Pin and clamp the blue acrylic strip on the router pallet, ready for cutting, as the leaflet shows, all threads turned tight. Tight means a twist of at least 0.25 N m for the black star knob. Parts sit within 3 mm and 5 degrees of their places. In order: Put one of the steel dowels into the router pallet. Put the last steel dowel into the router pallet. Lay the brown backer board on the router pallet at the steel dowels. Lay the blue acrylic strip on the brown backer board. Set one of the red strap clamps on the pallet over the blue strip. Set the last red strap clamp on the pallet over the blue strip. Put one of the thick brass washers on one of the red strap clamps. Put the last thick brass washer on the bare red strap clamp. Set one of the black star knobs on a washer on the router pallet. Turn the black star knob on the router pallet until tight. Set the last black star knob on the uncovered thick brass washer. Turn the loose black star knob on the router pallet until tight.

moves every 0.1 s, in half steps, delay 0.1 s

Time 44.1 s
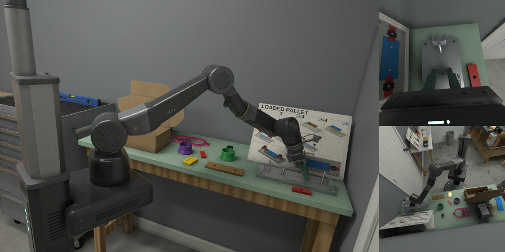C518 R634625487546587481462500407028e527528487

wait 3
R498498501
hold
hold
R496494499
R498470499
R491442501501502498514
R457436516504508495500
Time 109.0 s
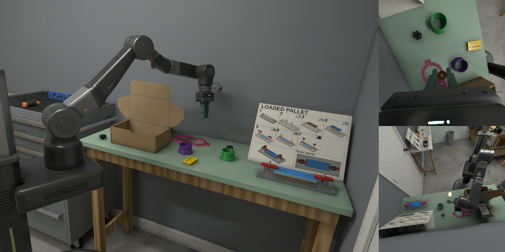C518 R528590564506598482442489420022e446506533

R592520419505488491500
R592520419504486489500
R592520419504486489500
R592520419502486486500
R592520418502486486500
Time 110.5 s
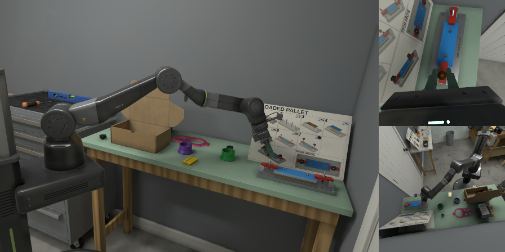C518 R599610502549587494487500401022e481535502

R498508501
hold
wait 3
R495498503
hold
R495496503
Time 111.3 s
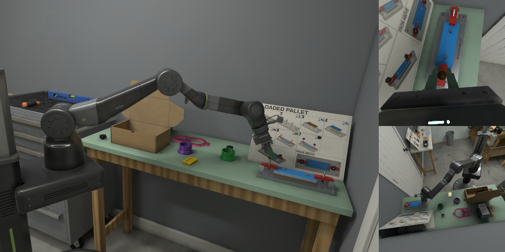C518 R599611502549587494487500401022e481536502

hold
hold
R496498499
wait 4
R498498499
R500500500
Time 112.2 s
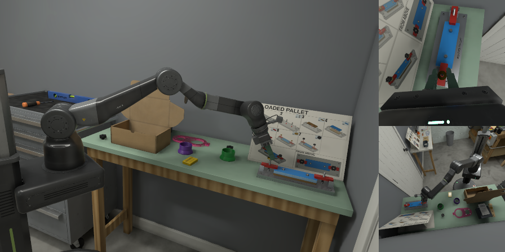C518 R599611502549587494487500401022e481535502

R501504498501500498500
R499508498
R496508499
R498508501
R498508501
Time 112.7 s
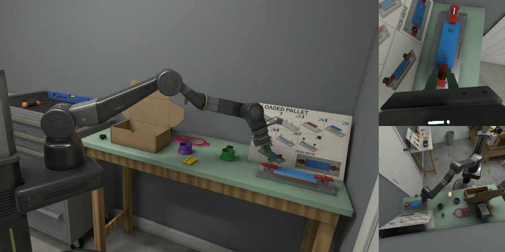C518 R599613502550587494487500401022e481536502

R498508501
R498508499
R498508499
R496508499
R496506501
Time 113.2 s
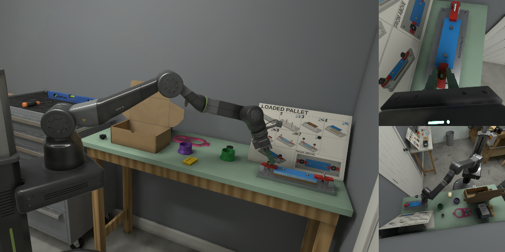C518 R600616502550587494487500401022e482538502

R498508501
R498508499
R498506499
hold
hold
R496502501500500500518
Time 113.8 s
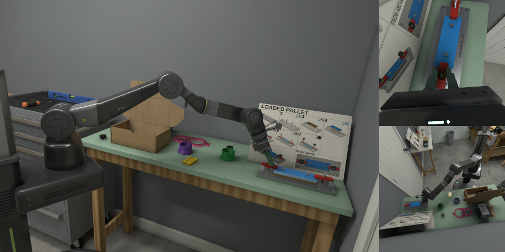C518 R600618502550586494487500401022e482539502

hold
hold
hold
R498500499
hold
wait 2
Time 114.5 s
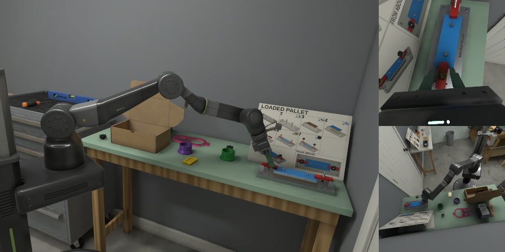C518 R600619502550586494487500401040e482539502

R496470501
R493440502502502501500
R473424515507514504500
R449426528512526510500
R431430541515534513500
R421434547517536514500
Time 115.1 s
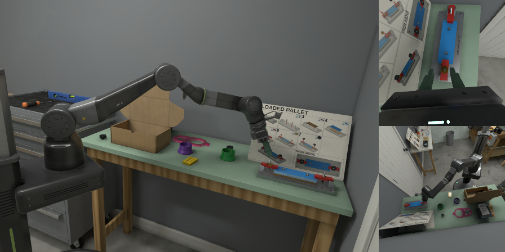C518 R593603506545589493474506404040e476525504

R414438549515536513500
R414438549512534514500
R414438549512534514500
R416440547511534512500
R427448540509530511500
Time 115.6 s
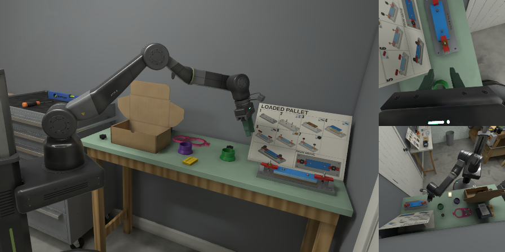C518 R573589518533594493446513416040e465511508

R440460532508524509500
R465478519
R486492506501504502500
R498498501
hold
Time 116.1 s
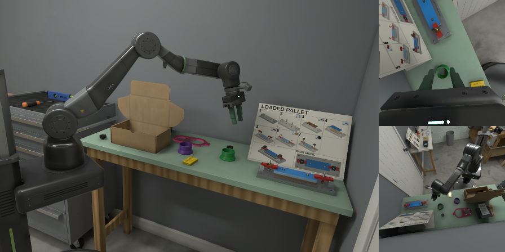C518 R561580525527596493432513428040e457503510

hold
hold
B500502504
B498507515
B496515531
B494523546
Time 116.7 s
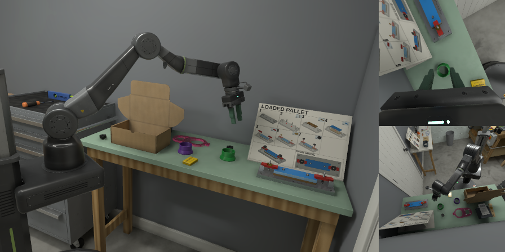C518 R559580529526596493433513427040e455504512

B492529558
B491532566
B490533569
B490533569
B491531564
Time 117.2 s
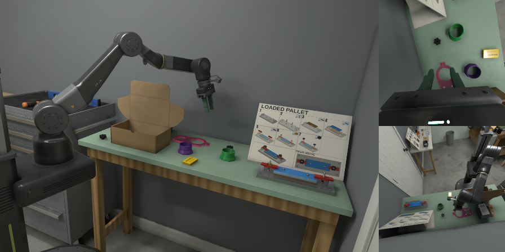C518 R528580575527596499451513414040e430503536

B492527556
B494521543
B496513528
B499506512
hold
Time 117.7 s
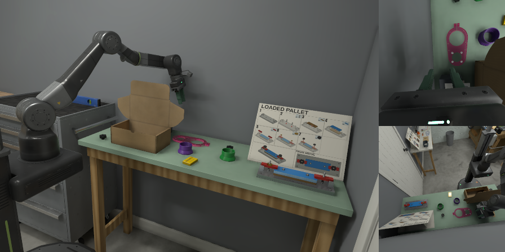C518 R494580608527596504467513406040e405504552

hold
hold
hold
hold
hold
R459510504498514506500
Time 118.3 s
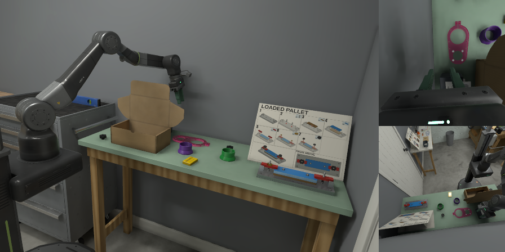C518 R493580609527596504468513406040e405504553

R420524509495528509500
R395530514493536510500
R391534515493538510500
R388536516493540508500
R386536515491540508500
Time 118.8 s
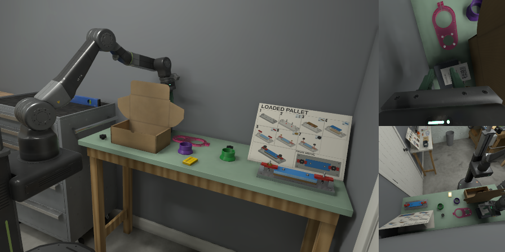C518 R471588612519598493442506419040e395500557

R388538516490542505500
R391542515489544503500
R393550513487546500500
R401556509487552500500
R422568503487564496500
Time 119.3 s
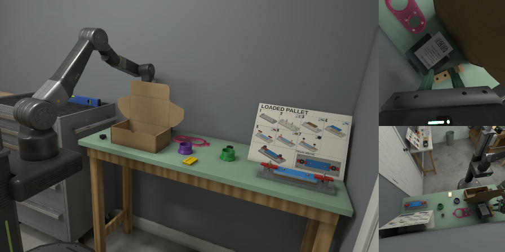C518 R445598616511597479417498445040e386501564

R445576496487572494500
R471570491492566493500
R491554489494554494500
R499536491497532497500
R499522496
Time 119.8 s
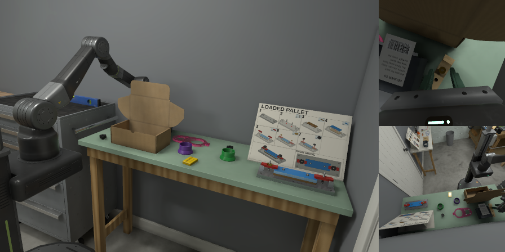C518 R432616616500594466400500499040e386511573

R498510499
hold
hold
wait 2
R501498498
hold
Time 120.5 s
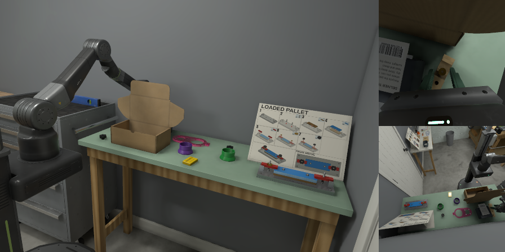C518 R432620616499594466400500504040e387513574

R501498496
hold
hold
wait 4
R497522497500502500500
R497542495
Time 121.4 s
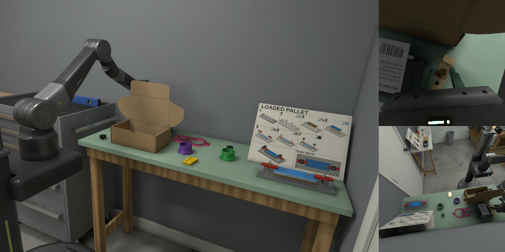C518 R432620615499594466400500504040e387513574

R497540497
R499524498
R499510498
hold
hold
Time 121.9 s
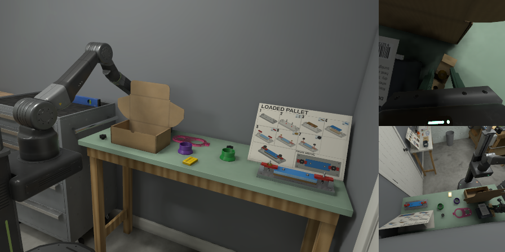C518 R432627615498594466400500505040e388517576

R498498499500500500481
hold
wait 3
R499498498500500500497
hold
R501498498500500500496
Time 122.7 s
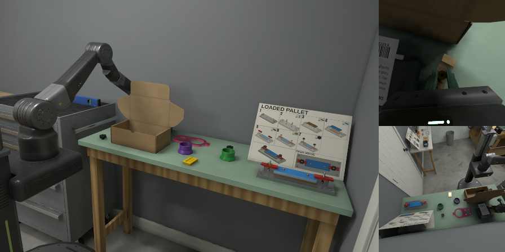C518 R432627615498594465400500505022e388517576

R501500498500500500508
hold
R498498499
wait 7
R498470499502492501500
R497440503502478501500
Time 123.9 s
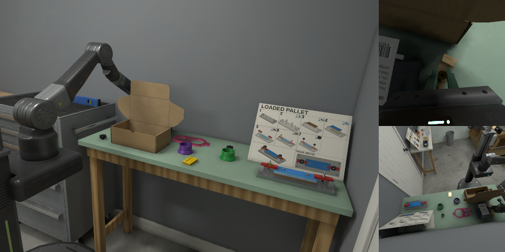C518 R432627615498594465400500504022e388517576

R500416508504454501500
R505406512504436501500
R512396508502444501500
R516392501500464500500
R520390496502488501500
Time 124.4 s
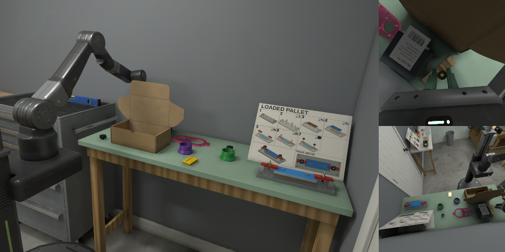C518 R434603617511595470407499462022e382504569

R522390490502506501500
R521390486501518502500
R518394483503526503500
R514408483503524503500
R510426486501520502500
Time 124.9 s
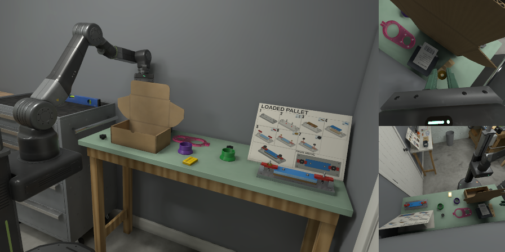C518 R439574615507596472404499472022e382496560

R506458494
R503486497500504500500
hold
hold
hold
B501496499
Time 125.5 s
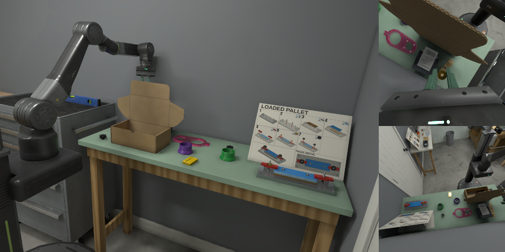C518 R440567613504596472402498479022e383495558

B502490496
R501500498 B504482492
B506474489
B507467487
B508460484
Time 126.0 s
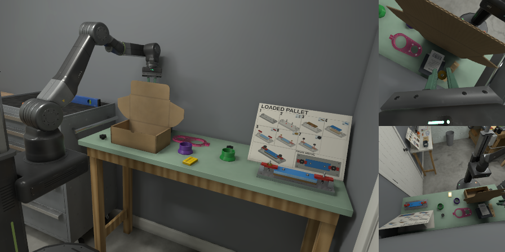C518 R452567610503596472402498482022e391495556

B509454481
B510449479
B511444477
B512439475
B513435474
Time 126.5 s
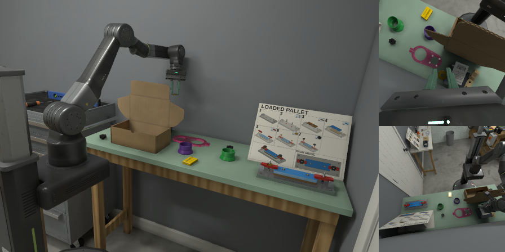C518 R488567595501596472401498489022e422495546

B513433473
B514431471
B514429471
B514429471
B513429471
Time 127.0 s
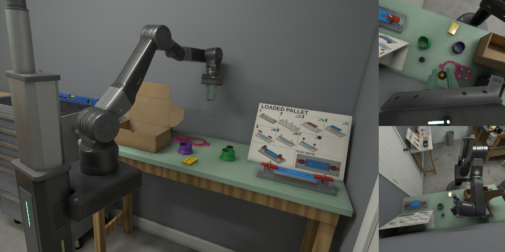C518 R537567570498596472400498500022e464495529

B513431471
B513433472
B513436474
B513439475
B512443477
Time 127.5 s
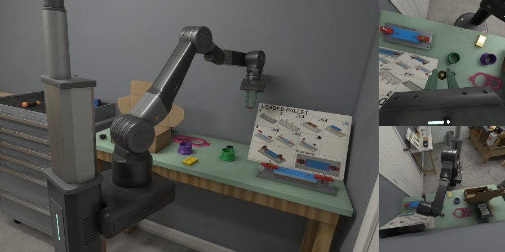C518 R581567541495596472401498510022e505495508

B510448479
B509454481
B508461484
B507468487
B505474489
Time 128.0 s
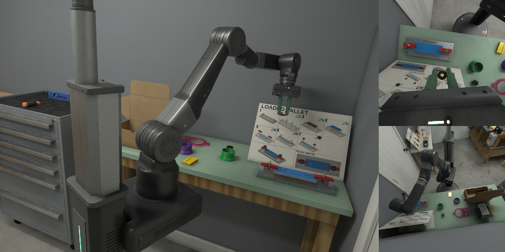C518 R610567518493596473402498517022e533495490

B504481492
B502489496
hold
hold
hold
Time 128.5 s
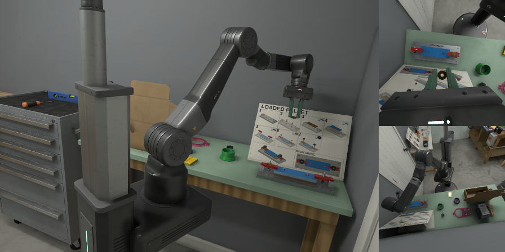C518 R617567512492596473402498519022e542495483

hold
R522528475502474501500
R546558451502448499500
R562578435502432499500
R565582432501424496500
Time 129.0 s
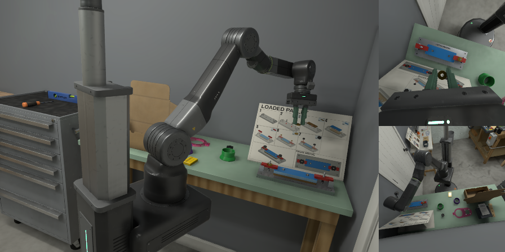C518 R624575506499596473400498494022e544495482

R567584431499420496500
R567584431500418494500
R567584433498416493500
R562584435496418493500
R551576449496426493500
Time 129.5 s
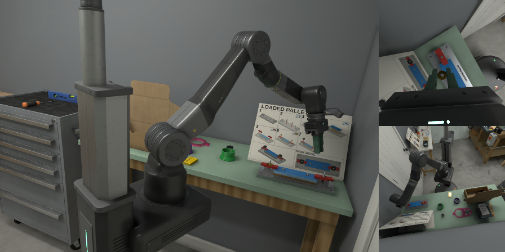C518 R642598487521596480431500428022e552498475

R536562463497438491500
R519542481496462493500
R504524493
R498510499
hold
